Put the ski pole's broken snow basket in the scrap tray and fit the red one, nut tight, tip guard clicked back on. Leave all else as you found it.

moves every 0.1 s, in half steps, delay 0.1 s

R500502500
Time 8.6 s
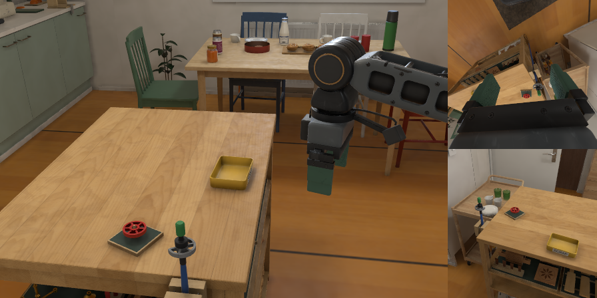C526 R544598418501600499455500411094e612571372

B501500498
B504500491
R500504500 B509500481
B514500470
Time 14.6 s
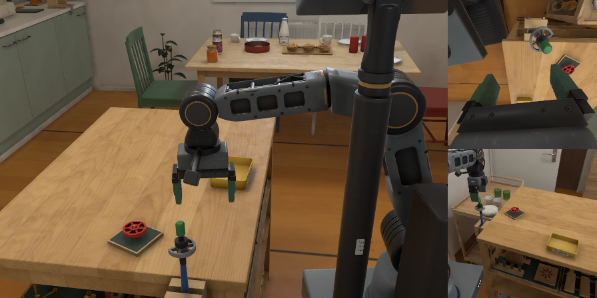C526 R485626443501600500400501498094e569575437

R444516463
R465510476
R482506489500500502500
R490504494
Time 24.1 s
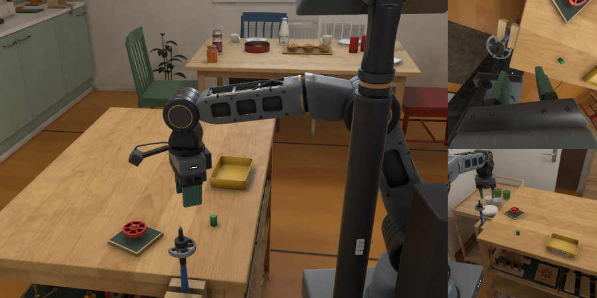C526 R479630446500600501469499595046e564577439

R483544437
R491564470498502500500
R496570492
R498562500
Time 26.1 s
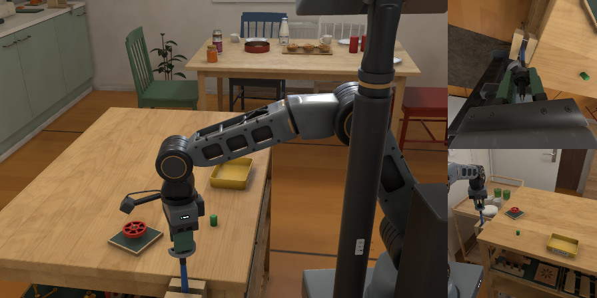C526 R477649439500600500470500595027e559579437

R500502500502408500500
R500502500502386500500
R500502500502384500500
R500502500502384500500
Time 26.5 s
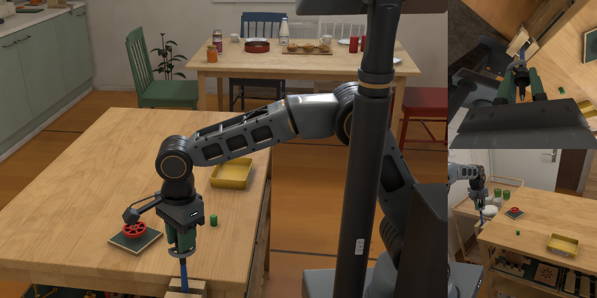C526 R477648439500600499420501560027e559579437

R500502500502384502500
R500502500502384502500
R500502500502382502500
R500502500502384502500
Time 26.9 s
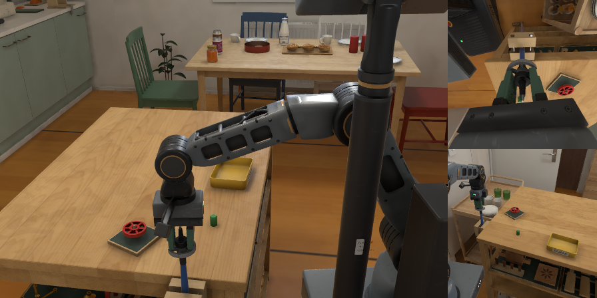C526 R477648439501600499404500471027e559579437

R500502500502382502500
R500502500502384502500
R500502500502384500500
R500502500502384500500
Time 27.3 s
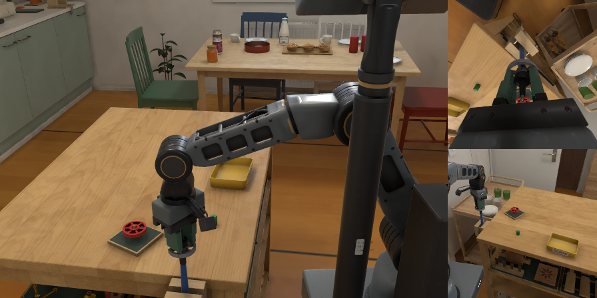C526 R477648439500600500457500409027e559579437

R502502500502384500500
R502502500502382500500
R502502500502384500500
R502502500502384500500
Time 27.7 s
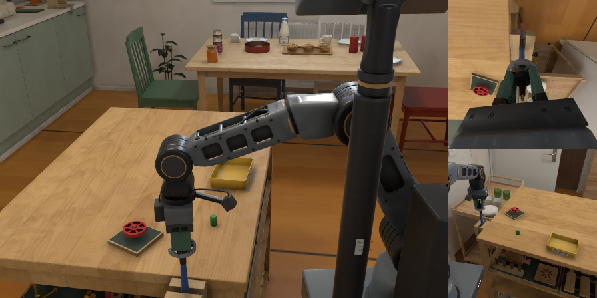C526 R477648439500600499529499404027e559579437

R502502502504382500500
R502502502504382502500
R500502502502384502500
R500502502502384500500
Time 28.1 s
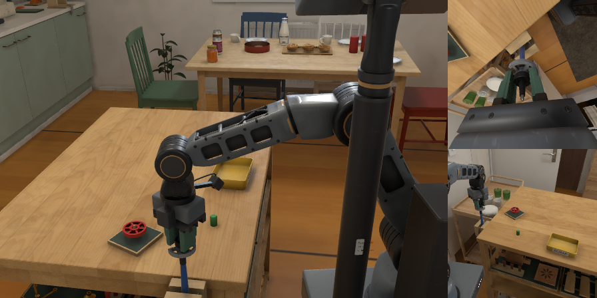C526 R477648439500600499594499467027e559579437

R500502502502384500500
R500502502502384502500
R500502502502384502500
R500502502502384502500
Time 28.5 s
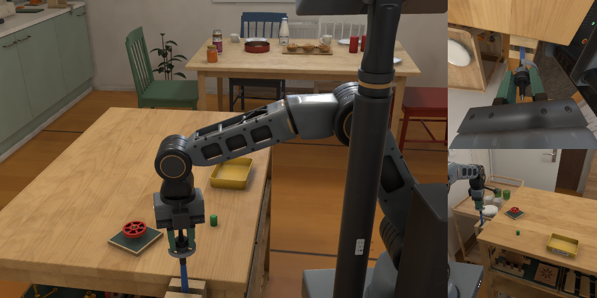C526 R477648439501600499592500538027e559579437

R500502502502388502510
R500502502502406502509
R500502502502432502500
R500502500502462500500
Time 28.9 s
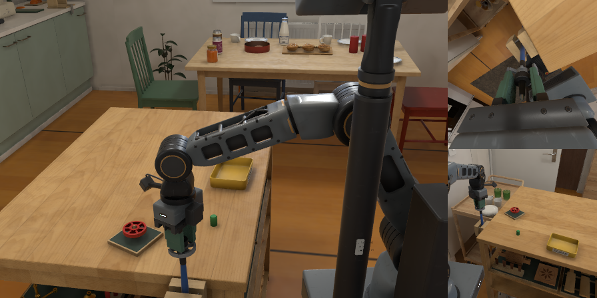C526 R477648440500600500544500590037e559579437

R500502498500486500500
hold
hold
hold
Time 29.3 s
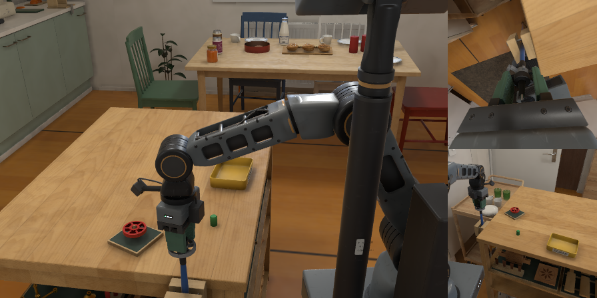C526 R477648439500600500534500594036e559579437

hold
R500504500500546500500
R500504500500592500500
R500502500500616500500
R500502500498616500500
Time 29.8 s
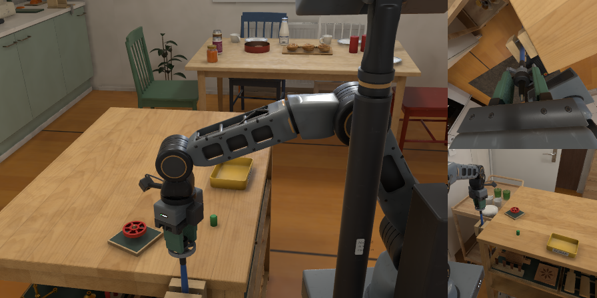C526 R477648439500600500576500565036e559579437

R500502500498618500500
R500502500500616500500
R500502498500616500500
R500502498498616500500
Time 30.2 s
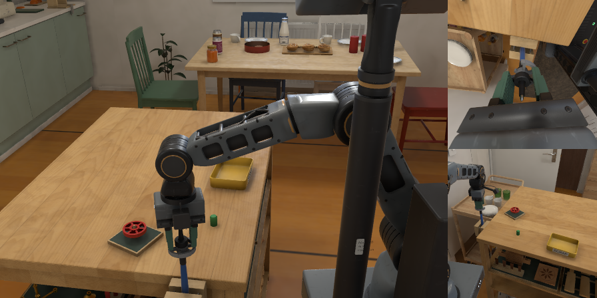C526 R477648439500600500600500498036e559579437

R500502500498616500500
R500502502500616500500
R500504500500616500500
R500504498498616500500
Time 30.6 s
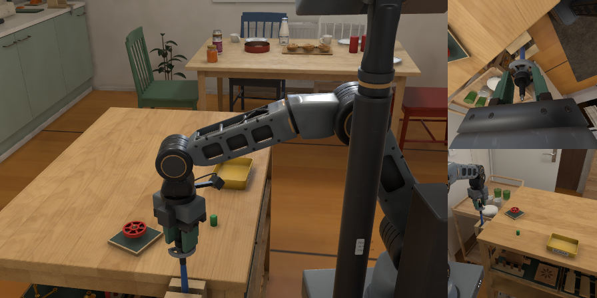C526 R477648439500600500565500424036e559579437

R500502500498616500500
R500502500498616500500
R500502500500616500500
R500502500500616500500
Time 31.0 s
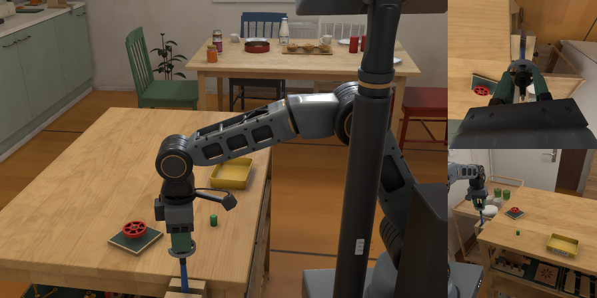C526 R477648439500600500488500401036e559579437

R500502500500616500500
R500502500498616500500
R500502500498618500500
R500502500498616500500
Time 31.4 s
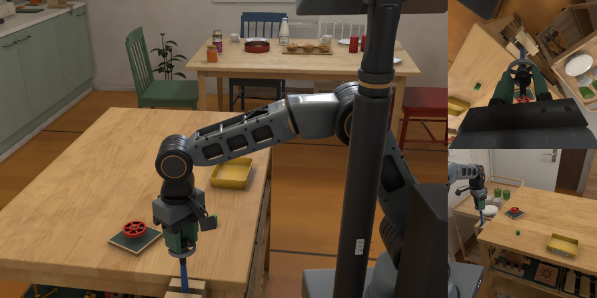C526 R477648439500600500412500452036e559579437

R500504500500616500500
R500504498500616500500
R500502498500616500500
R500502500500616502500
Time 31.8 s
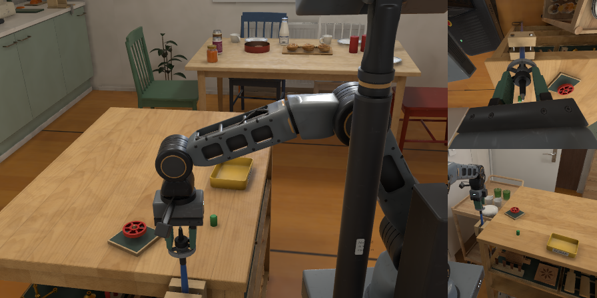C526 R477648439500600500406500533036e559579437

R500502500500616502500
R500502500498610500464
R500502500498592500500
R500502500500568500500
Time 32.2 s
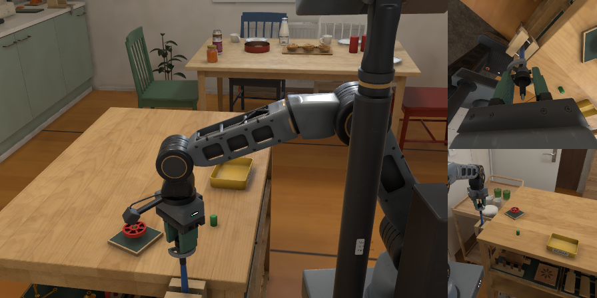C526 R477648439500600500455500589031e559579437

R500502500500538500500
hold
hold
hold
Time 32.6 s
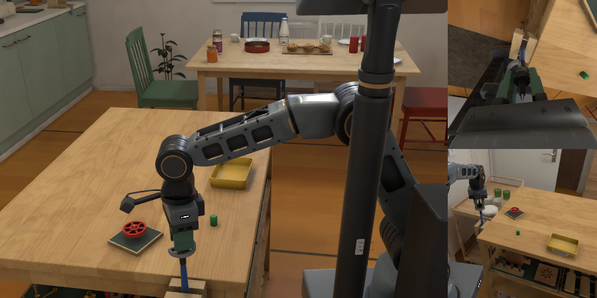C526 R477648439500600500470500595027e559579437

hold
hold
R498502500500454500500
R498502500500408500500
R498502500502386500500
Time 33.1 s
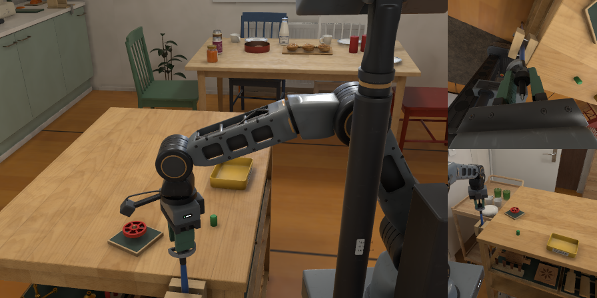C526 R477648439500600500435500576027e559579437

R500502500502384500500
R500502500502382500500
R500502498502382500500
R500502498502382500500
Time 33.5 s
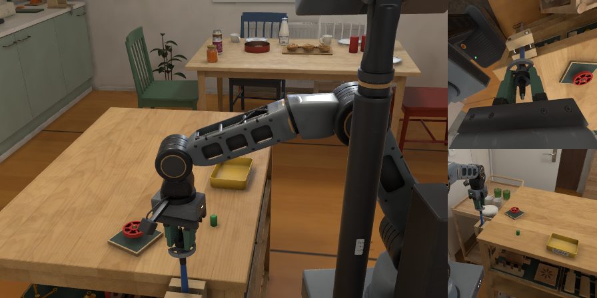C526 R477648439500600500400500501027e559579437

R500502498502384500500
R500502498500384500500
R500502498500384500500
R502502498500384500500
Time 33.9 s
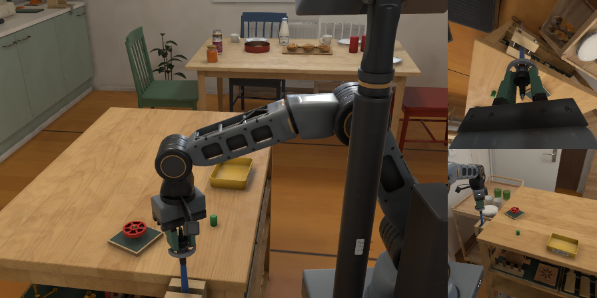C526 R477648439500600500432500427027e559579437

R502502500500384500500
R502502500502384500500
R502502500502384500500
R502502500502382500500
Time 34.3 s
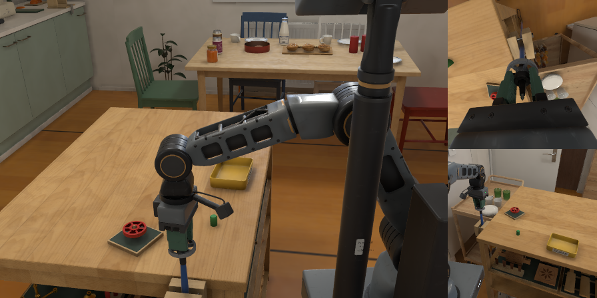C526 R477648439500600499508499400027e559579437

R502502500502384500500
R502502500502384500500
R502502500502384500500
R502502500502384500500
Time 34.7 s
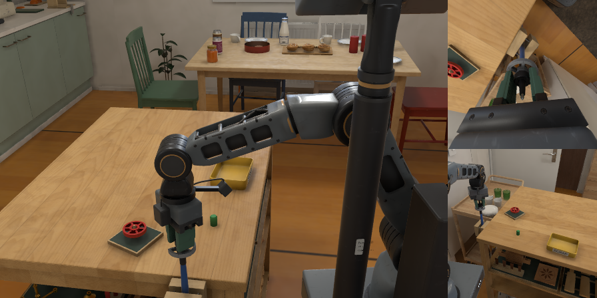C526 R477648439501600499573499432027e559579437

R502502502504384502500
R502502502502384502500
R502502502502384502500
R500502502502384502500
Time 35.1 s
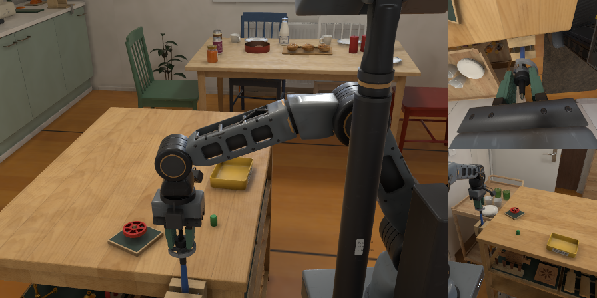C526 R477648439501600499600499507027e559579437

R500502502502382502500
R500502502502384502500
R500502502502388502510
R500502502502408500500
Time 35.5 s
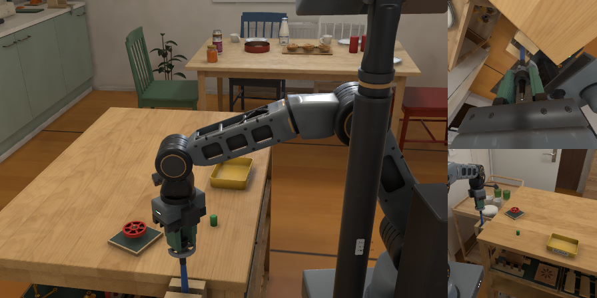C526 R477648439500600500561500579027e559579437

R500502502502432500500
R500502500500462500500
hold
hold
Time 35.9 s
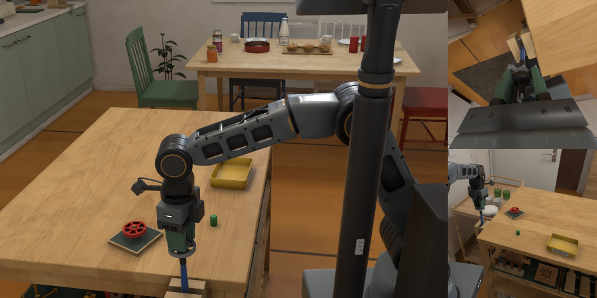C526 R477648439501600500534500594037e559579437

hold
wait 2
R500502500500546500500
R500502500500592500500
R500502500500616500500
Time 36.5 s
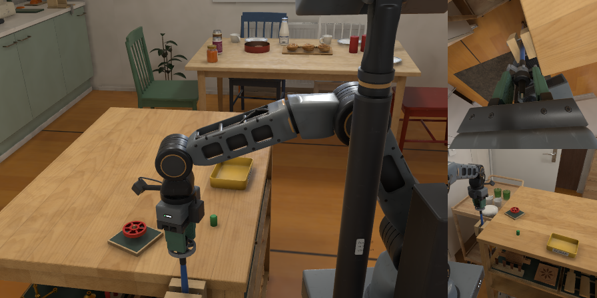C526 R477648439500600500561500579037e559579437

R500502500500616500500
R500504500500616500500
R500504500500616500500
R500502500500618500500
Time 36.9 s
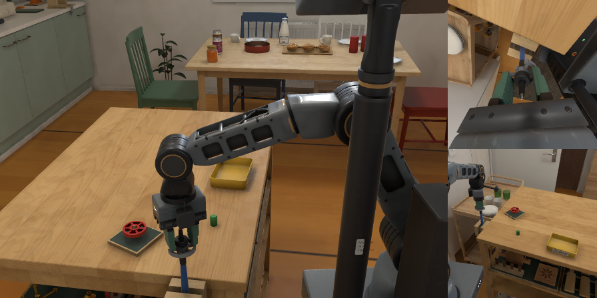C526 R477648439500600500598500519037e559579437

R500502500498618500500
R500502500498616500500
R500502500500616500500
R500502500500616500500
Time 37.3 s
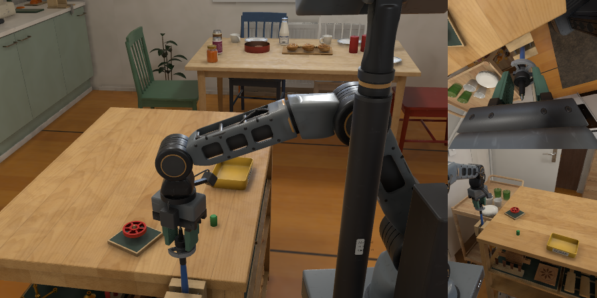C526 R477648439501600500573500431037e559579437

R500502498500616500500
R500504500498616500500
R500504500498616500500
R500502500498616500500
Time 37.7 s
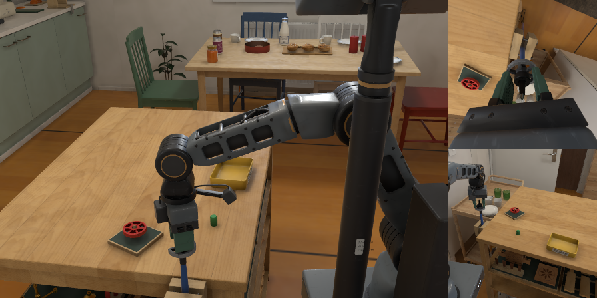C526 R477648439500600499497500400037e559579437

R500502500500616500500
R500502500500616500500
R500502500500614500500
R500502498498616500500
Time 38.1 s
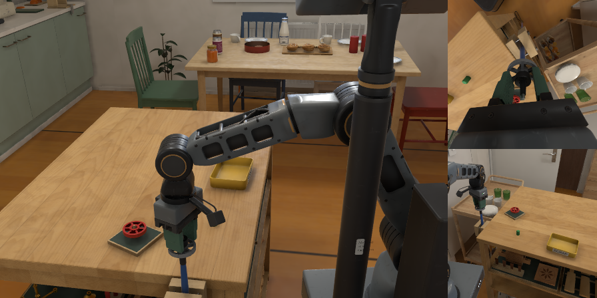C526 R477648439500600500432500427037e559579437

R498502498498616500500
R500502500500616500500
R500502500500616500500
R500502500500616500500
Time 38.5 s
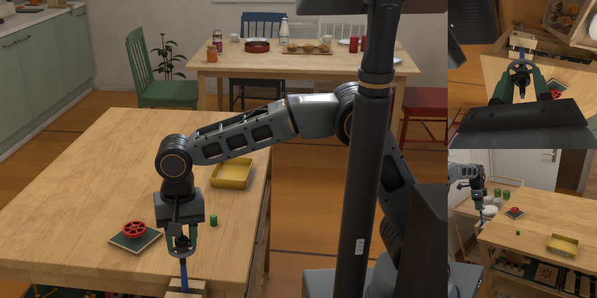C526 R477648439500600500400500502037e559579437

R500504500498616500500
R500504500498616500500
R500502500500612500463
R500502500500592500500
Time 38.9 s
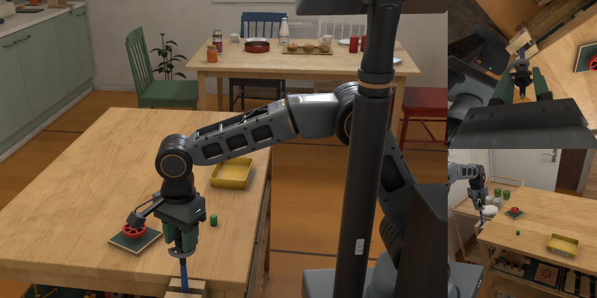C526 R477648439500600500442500581037e559579437

R500502500500568500500
R500502500500538500500
hold
hold
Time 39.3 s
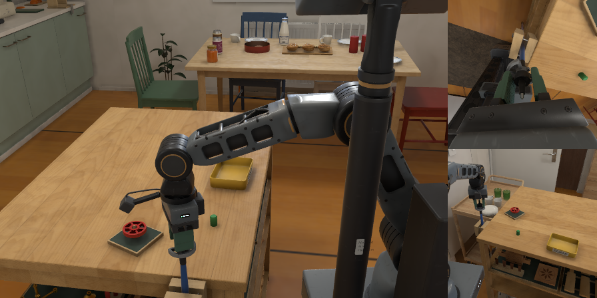C526 R477648439500600500471500596027e559579437

hold
hold
hold
R500504500500454500500
R500502500500408500500
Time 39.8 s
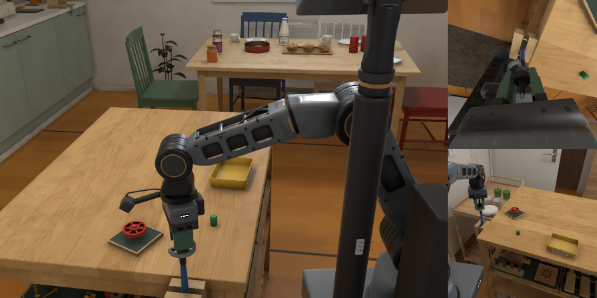C526 R477648439500600500460500592027e559579437

R500502500502386500500
R500502500502384502500
R500502500502384500500
R500502500502384500500
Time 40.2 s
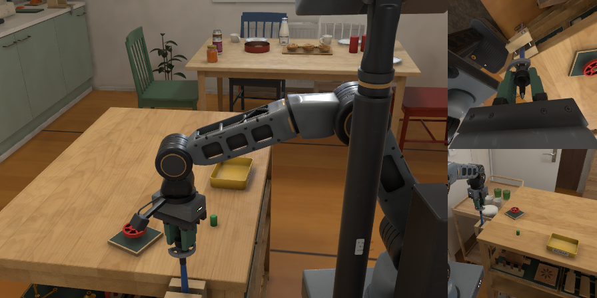C526 R477648439500600499405501532027e559579437

R500502500502384502500
R500502498500382502500
R500502498500384500500
R500502498502384500500
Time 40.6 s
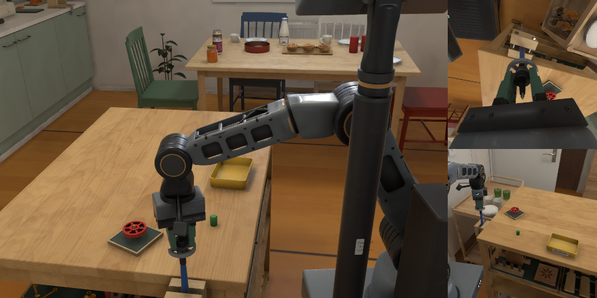C526 R477648439501600499418500443027e559579437

R500502500502384502500
R502502500500384500500
R502502500500384500500
R502502500500384500500
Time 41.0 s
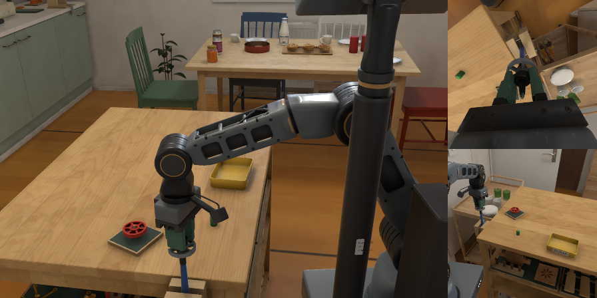C526 R477648439500600499487499401027e559579437

R502502500502382500500
R502502500502384500500
R502502500502382500500
R502502500502384500500
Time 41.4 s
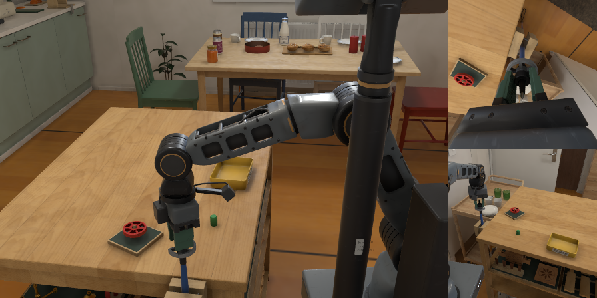C526 R477648439501600499565499424027e559579437

R502502500502384500500
R502502500502384500500
R502502500502384502500
R500502500502384502500
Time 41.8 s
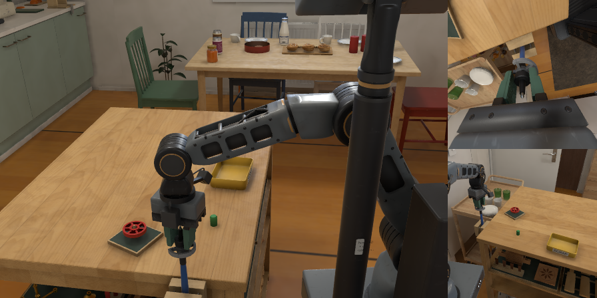C526 R477647439501600499599499487027e559579437

R500502500502384502500
R500502500502384502500
R500502500502382502500
R500502500502386502510
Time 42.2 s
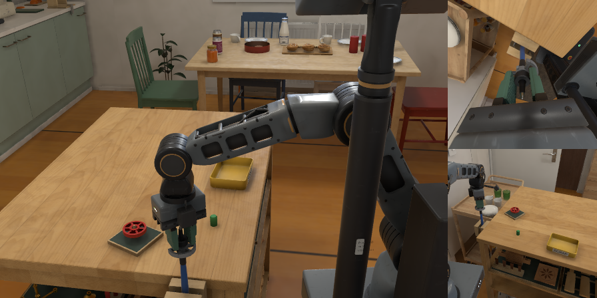C526 R477647439501600500576500565027e559579437

R500502500502408502500
R500502500500432500500
R500504500500462500500
hold
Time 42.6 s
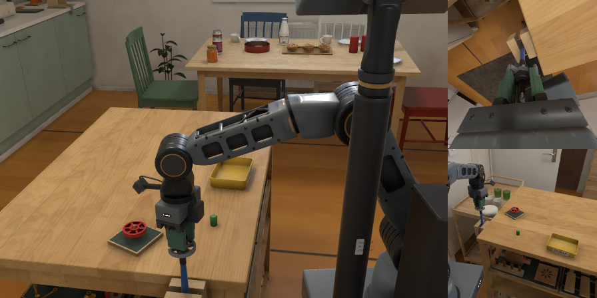C526 R477647439500600500534500594027e559579437

hold
hold
hold
R500502500
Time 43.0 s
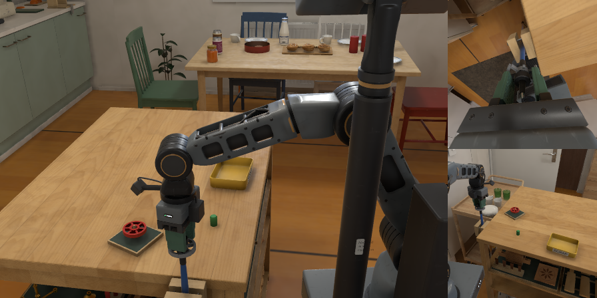C526 R477648439500600500534500594037e559579437

hold
hold
R500502500500546500500
R500502500500592500500
R500502500500614500500
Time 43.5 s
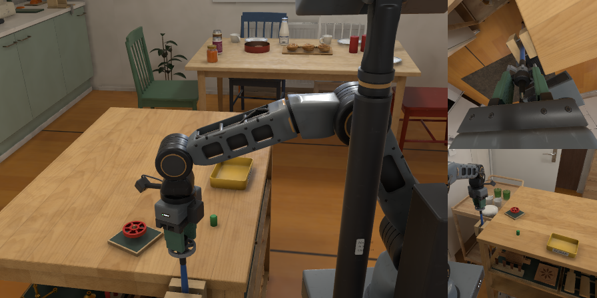C526 R477647439500600500569500573037e559579437

R500502500500616500500
R500502500500618500500
R500502500498618500500
R500502500498616500500
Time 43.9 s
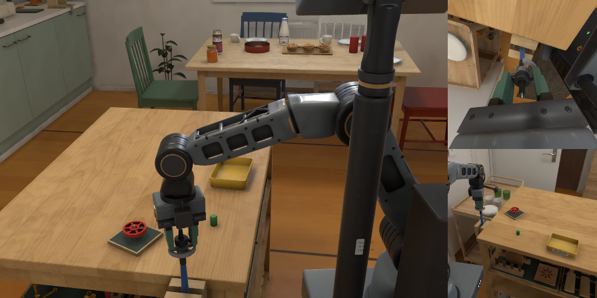C526 R477647439500600500600500508037e559579437

R500504500500616500500
R500504500500616500500
R500502498500616500500
R500502500498616500500
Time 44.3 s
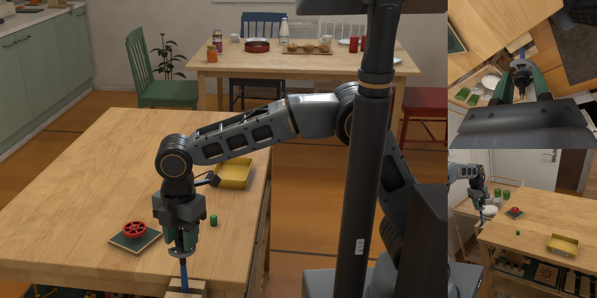C526 R477647439501600500565500424037e559579437

R500502500498616500500
R500502500500616500500
R500502500500616500500
R500502498498616500500
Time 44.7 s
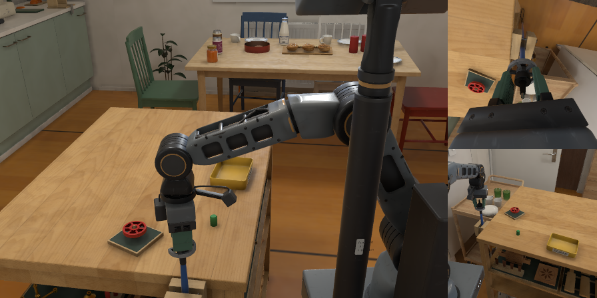C526 R477647439500600500498500400037e559579437

R500504500498616500500
R500502500500616500500
R500502500500616500500
R500502500498616500500
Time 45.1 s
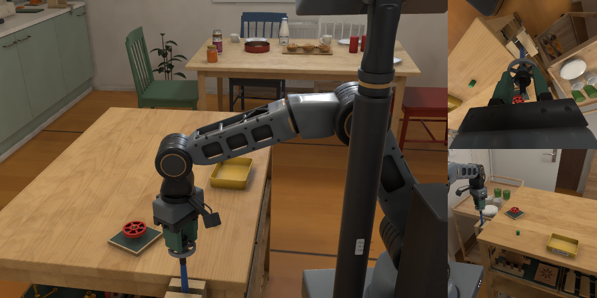C526 R477647439500600500425500434037e559579437

R500502500498616500500
R500502500500616500500
R500502500500616500500
R500504500500616500500
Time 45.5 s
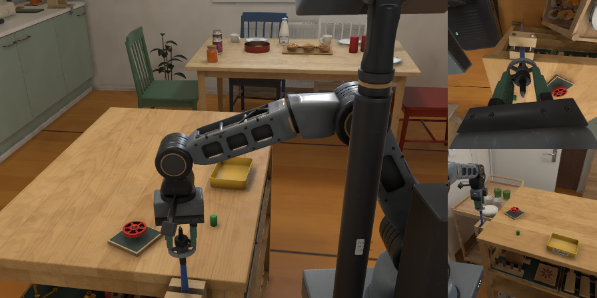C526 R477647439500600500403500522037e559579437

R500504500498616500500
R500502498498616500500
R500502500500614500463
R500502500500592500500
